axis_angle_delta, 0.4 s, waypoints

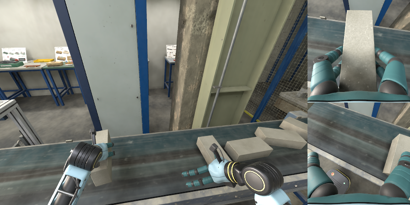R 453 -189 511, 58 40 -71, 56 -83 0, 112, tips 19 -91 116, 19 94 114, -19 94 113, -19 -94 114. L 521 240 509, 63 19 -75, 29 -96 0, 58, tips 18 37 131, 19 -37 131, -19 -37 131, -19 37 131. Base. Head 0 31. Camera 148 2 1003, 85 0 -53, 0 -100 0

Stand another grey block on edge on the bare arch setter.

right position: 0.5 -0.9 -0.3; rotation: 0.29 0.03 -0.96 1.6; thumb: 0.0 1.5 0.9; index: 0.0 -1.4 0.9; middle: 0.0 -1.3 0.7; ring: 0.0 1.4 0.9
left position: -0.4 -0.1 0.8; rotation: 0.28 -0.96 0.00 0.5; gripper: 4.4; thumb: 0.0 -2.6 -0.6; index: 0.0 4.1 -1.3; middle: 0.0 4.1 -1.3; ring: 0.0 -4.0 -1.3
base: 0.0 0.0 0.0
